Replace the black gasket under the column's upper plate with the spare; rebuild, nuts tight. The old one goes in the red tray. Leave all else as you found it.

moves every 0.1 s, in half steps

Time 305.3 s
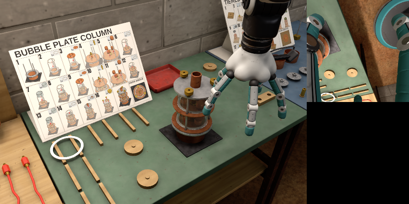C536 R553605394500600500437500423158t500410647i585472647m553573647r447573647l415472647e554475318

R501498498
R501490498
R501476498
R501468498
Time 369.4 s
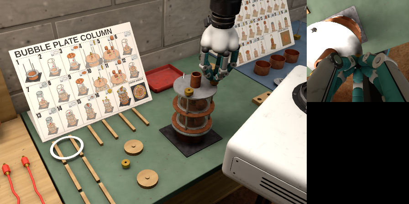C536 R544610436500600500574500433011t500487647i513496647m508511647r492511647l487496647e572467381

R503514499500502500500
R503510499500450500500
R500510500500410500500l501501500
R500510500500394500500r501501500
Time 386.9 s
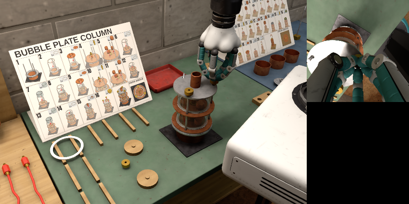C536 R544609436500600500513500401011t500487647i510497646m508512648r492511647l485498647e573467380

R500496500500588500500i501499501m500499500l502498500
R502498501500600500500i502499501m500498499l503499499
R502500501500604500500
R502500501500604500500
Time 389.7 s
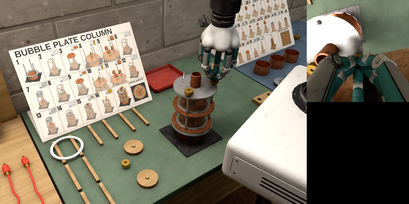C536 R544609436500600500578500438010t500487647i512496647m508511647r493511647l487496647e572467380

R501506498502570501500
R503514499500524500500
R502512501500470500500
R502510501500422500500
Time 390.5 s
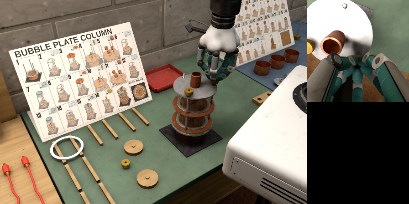C536 R544610436500600500600500507010t500487647i512496646m507511646r492510646l487496646e572467381

R502510501500394500500i501499500
R502510501500394500500
R502510501500394500500
R502510501500394500500
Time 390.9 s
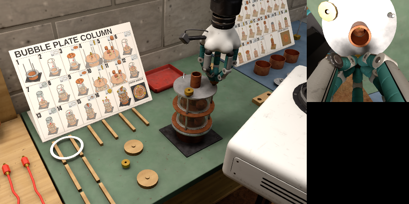C536 R544610436500600501573499569010t500487647i512496646m507510646r492510646l488495646e572467381

R500510500498394499500i500500501
R499510502498394499500l501501501
R502510501497394501500r501501501
R502510501499394502500m501500501
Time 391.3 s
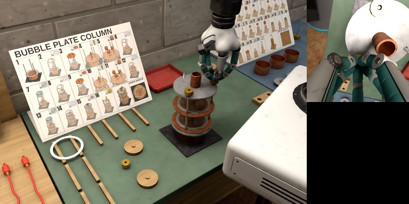C536 R544610436500600500494500600010t500487647i512496647m507511647r493510647l488495647e572467381

R500510500500394500500l500502500
R500512500500394500500r500501500
R500512500500394500500
R500510500498394499500m501500500
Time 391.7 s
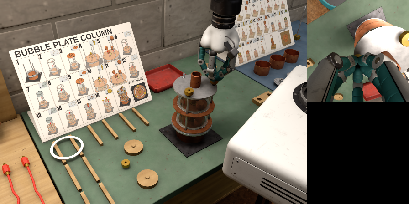C536 R544610436500600501425499566009t500487647i512496647m507510647r492510647l488495647e572467381

R502510501498392499500
R502510501500392500500m502500500
R501510498500394500500l499502500
R500510500500394500500
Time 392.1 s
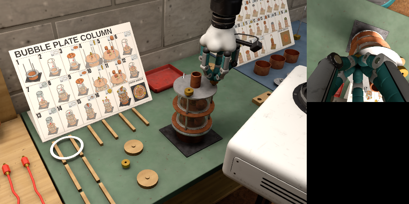C536 R544610436500600500400500503010t500487647i512496647m508510646r493510647l488496647e572467381

R502510501500394500500m501500500l499502500
R502510501500394500500m500500501
R500510500500394500500m500500501
R500510500500394500500m500500501
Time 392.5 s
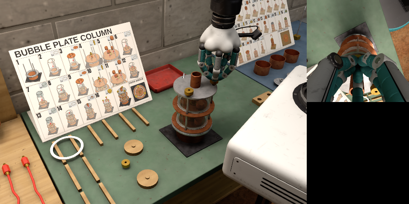C536 R544610436500600500434500425010t500487647i512496647m507510647r492510646l488496646e572467381

R502510501500394500500m500501500
R502510501500416500500i501499501m500501500
R502510501500458500500
hold
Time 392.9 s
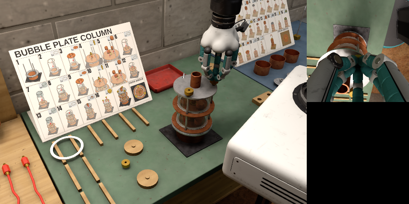C536 R544610436500600500475500403010t500487647i512497647m507511646r492511647l488497646e572467381

Ri501498501m501500500l499501501
hold
R500506500t500497499i505496500m503502500r498502500l496499500
R501498498t500493499i509495500m504505500r495506500l491498500
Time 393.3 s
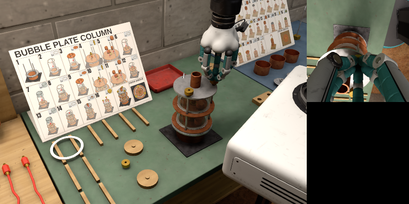C536 R544610436500600500475500403012t500486646i513495646m509511646r492511646l487497646e572467381

R503494499t500490500i513493500m506508500r493509500l486496500
R502494501t500491500i511496500m506508500r494508500
Ri505499500l494497500
Rt500497500
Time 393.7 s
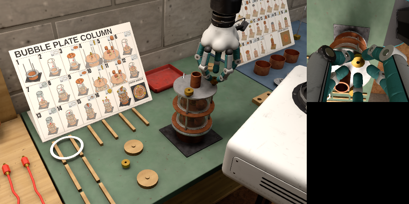C536 R544609436500600500476500403032t500476646i524491646m514519646r486519646l476493646e573467380

Ri499501500l500499500
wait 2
R501504498
R501508498
R503514499
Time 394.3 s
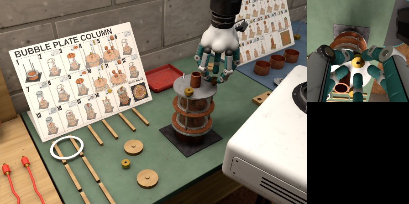C536 R544610436500600500476500403034t500475646i524492646m515520646r485520646l476492646e572467381

R503514499
R502512501
R502510501
hold
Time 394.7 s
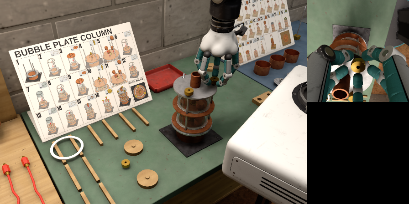C536 R544613436500600500476500403034t500475646i524492646m515520646r485520646l476492646e571468383

R501502498
hold
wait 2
Rt500503500i498501500m498498500r501498500l502501500
Rt500504500i497502500m497497500r502497500l504501500
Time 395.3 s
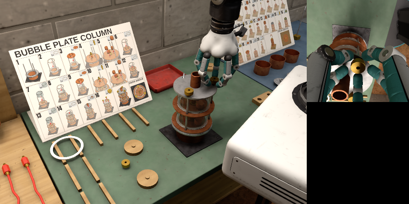C536 R544613436500600500476500403034t500475646i523492646m515520646r486520646l476492646e571468384

Rt500504500i496502500r502497500
Rt500505500i496502500m497497500r503497500l504501500
Rt500504500i496501500m498497500r503497500l504501500
Rt500505500i496501500m498496500r503496500l504501500
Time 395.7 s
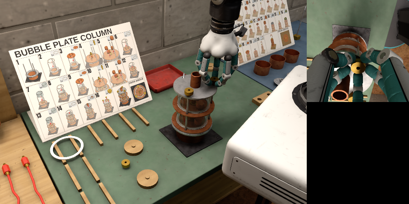C536 R544613436500600500476500403025t500480647i520494646m512517646r488517646l480493646e571468384

Rt500499500i498501500m501500500r502496500l504501500
Rt500499500i501500500r499500500l504501500
Rt500504498i496501498m497496498r502497498l503501498
Rt500508497i491503496m494492496r505493496l507503496
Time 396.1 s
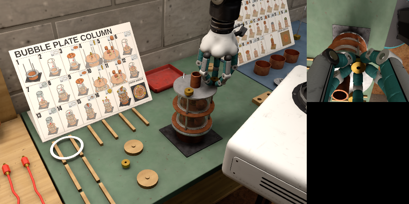C536 R544613436500600500476500403023t500481647i519494647m512517647r489516647l483494647e571468384

Rt500506497i492503496m495493496r504494496l505502496
Rt500505498i493502497m496494497l506502497
Ri494502497l506501497
hold
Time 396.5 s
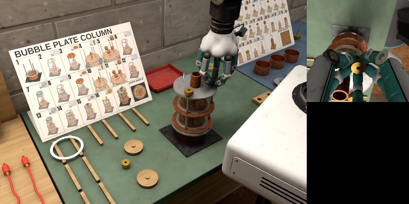C536 R544613436500600500476500403021t500482647i518494646m511516646r489515646l483494646e571468384

hold
R502490501t500506497i493503496r504494497l506502497
R502478501m496493496
R501456498500502500500
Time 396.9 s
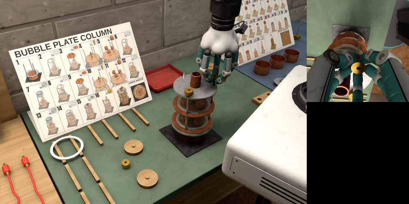C536 R544610436500600500476500403021t500482647i518494646m511516646r489515646l483494646e572467382

R493436496500510500500
R471428487500534500500m495493496r505493496
R447438477500560500500t500507497i492503496m495492496l508502496
R425474470500570500500i491503496r505492496
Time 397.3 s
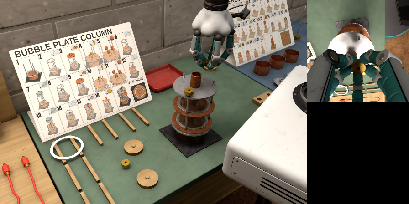C536 R535597433500600501447501416021t500482647i518494646m511516646r489515646l483494646e576465371

R413512468500570500500
R408534468498570499500
R409540466499572502500
R410542464501572503500
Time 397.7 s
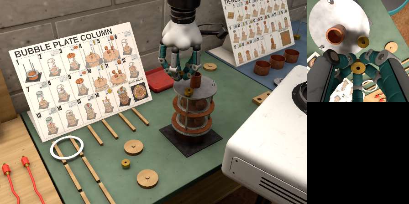C536 R515604425501600501411501455021t500482647i518494646m511516646r489514646l483494646e567467376

R410542464499572502500
R410542464499574502500
R409542466501574503500
R410542464501572503500
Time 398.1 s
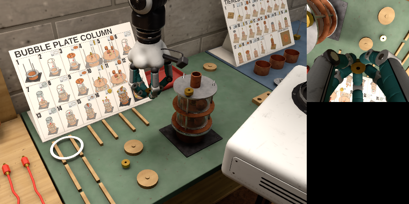C536 R495613417501600501400501509021t500482647i518494646m511516646r489514646l483494646e552472381

R410544464499572502500
R412546465499574502500
R414550466501574503500
R424562472501572503500
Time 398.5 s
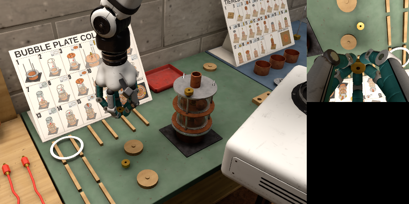C536 R475623410501600501420501560021t500482647i518494646m511516646r489514646l483494646e536481383

R438576477501572503500
R456590484501562503500
R475600491500548504500
R493604496498528504500t499508496m495491495r506493495l507502497
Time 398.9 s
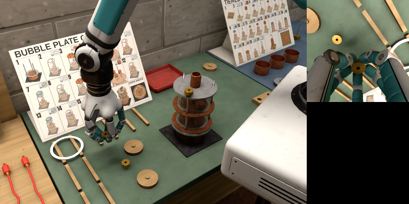C536 R466644406501600500451500587021t500482647i518494646m511516646r489514646l483494646e520494385

R502602501499510502500
R504586502
R504566500
R504542500
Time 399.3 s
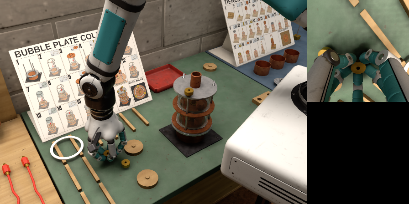C536 R466661406501600500453500588021t500482647i518494646m511515646r489515646l483494646e511507389

R504526500
R502510501
hold
hold
Rt499506497i493503496m496493496r504494497l506502497
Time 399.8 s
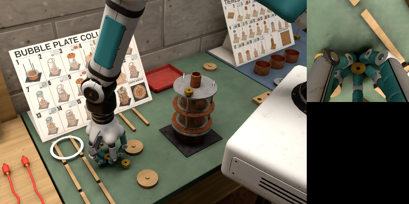C536 R466663406500600500453500588020t500482647i517494646m511515646r489515646l483494646e510510389

Rt500502499i497501499m498497499r502498499l502501499
Rt500499500i501500500m500501500r500501500l499500500
hold
Rt500499500i501500500m501501500r500501500
Ri501500500r499501500l499500500
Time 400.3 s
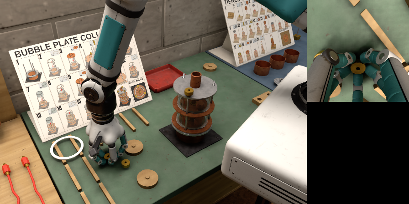C536 R466663406500600500453500588023t500481647i519494647m511517647r489516647l481494647e510510389

Rt500497500i503499500m502502500r498502500l497499500
R502494501t500494500i504499500m503503500r497504500l495498500
R504478502t500496500r498503500l496498500
R506458501500506500500l498499500
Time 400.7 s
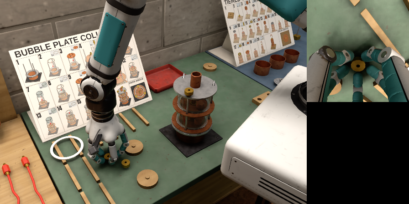C536 R466661407500600500453500588032t500475647i522493647m514519647r486519647l477492646e511509389

R512430502500532500500
R522408505500560500500
R537400511500582500500
R555406515500594500500
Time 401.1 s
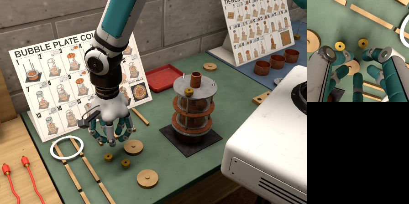C536 R472641408500600500501500600033t500475647i523492647m515520647r486520647l477492646e521494387

R569414520500600500500
R579422521500600500500
R585428524500600500500
R586430525501600498500
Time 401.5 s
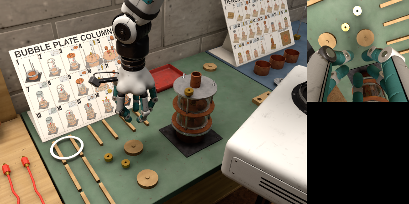C536 R487627412499600500562500578033t500475647i523492647m515520647r486520647l477492646e538480385

R586432525499600497500
R586432525498600499500
R586430525500600500500
R585430524501600498500
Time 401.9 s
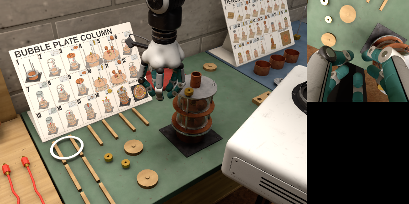C536 R505612418499600500599501513033t500475647i523492647m515520647r486520647l477492646e558470380

R585432524499598497500
R580438524499590497500
R563460517501568498500
R541482512501542498500
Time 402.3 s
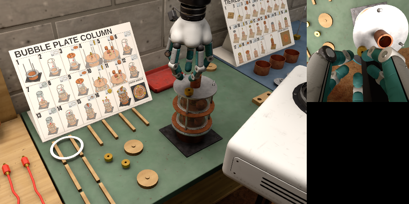C536 R523599422499600500585501447033t500475647i523492647m515520647r486520647l477492646e573465371

R521496507499520497500
hold
hold
hold
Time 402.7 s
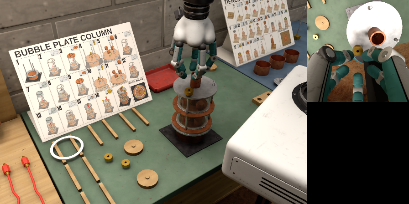C536 R524599423500600500582500443033t500475647i523492647m515520647r486520647l477492646e574465370

hold
R502504501t500505500i496501500m498497500r502497500l503501500
R502510501t500508500i493502500m496494500r504494500l506502500
R502516501t500506500i490503500m494492500r506492500l509503500
R502522501t500506500i494502500m496496500r503496500l505502500
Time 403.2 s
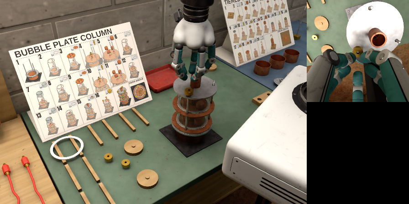C536 R524600423500600500582500443024t500481647i519494647m512517647r488516647l480493647e573465372

R502526501t500505500i495502500m496495500r503495500l505502500
R502526501t500503498i496501498m498497498r502497498l503501498
R503524499t500506497i491503496m495492496r505492496l508503496
R503518499t500501500i499500500m499499500r501499500l502501500
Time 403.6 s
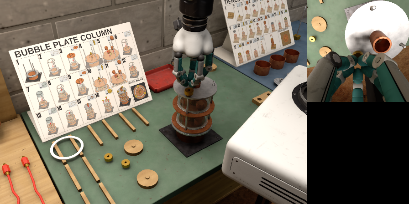C536 R524607423500600500582500443009t500487646i511496646m507510646r493510645l487496645e569466375

R503512499t500502499i497501498m498497499r502498499l503501499
R502508501t500502499i497501498r502498499
R502506501t500500501i501500500m500500501r500500501l500500501
R502506501t500499501m501501501r499501501
